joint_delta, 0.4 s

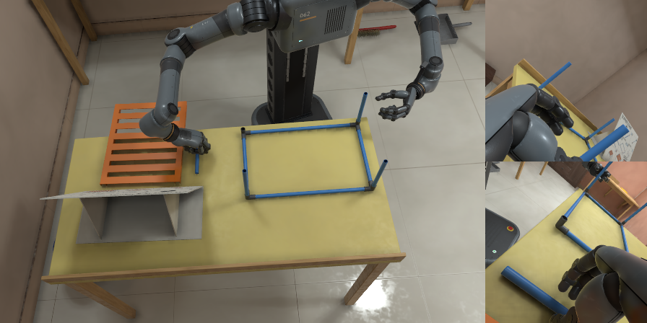R joints -29 63 34 99 107 -95 -85, 316 -541 810, 1 1 -100, 27 96 1, 29, tips 17 24 123, 26 70 124, 6 70 124, -13 40 67. L joints -12 57 -7 123 141 -39 3, 421 116 903, -24 -97 1, -97 24 -1, 39, tips 17 -19 123, 26 -75 125, 6 -75 125, -13 -40 66. Torso joints 568. Base. Camera 1136 -540 2051, -50 10 -86, 30 95 -6

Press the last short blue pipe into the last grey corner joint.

R510491475487485513484501t500500500i500500500m500500500r500500500 L502500498500499501501501t500500500i500500500m500500500r500500500 B500500500
